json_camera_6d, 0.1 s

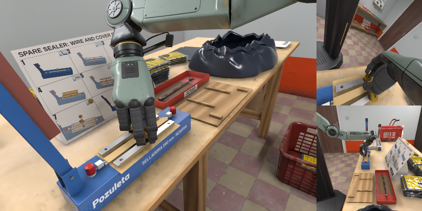R -28 58 438, 8 88 47, 8 47 -88, 28, tips 19 33 149, 31 79 150, 8 79 150, -13 49 79. Base. Camera 352, -9 -87 -48
{"arm": {"position": [-0.028, 0.058, 0.438], "rotation": [0.994, -0.104, 0.034, 0.079, 0.468, -0.880], "gripper": 0.028, "thumb": [0.019, 0.033, 0.149], "index": [0.031, 0.079, 0.150], "middle": [0.008, 0.079, 0.150], "ring": [-0.013, 0.049, 0.079]}, "base": [0.000, 0.000, 0.000]}

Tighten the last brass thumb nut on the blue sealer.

{"arm": {"position": [-0.027, 0.057, 0.436], "rotation": [0.933, -0.238, 0.270, 0.350, 0.421, -0.837], "gripper": 0.028, "thumb": [0.019, 0.033, 0.148], "index": [0.031, 0.079, 0.150], "middle": [0.008, 0.079, 0.150], "ring": [-0.013, 0.049, 0.079]}, "base": [0.000, 0.000, 0.000]}
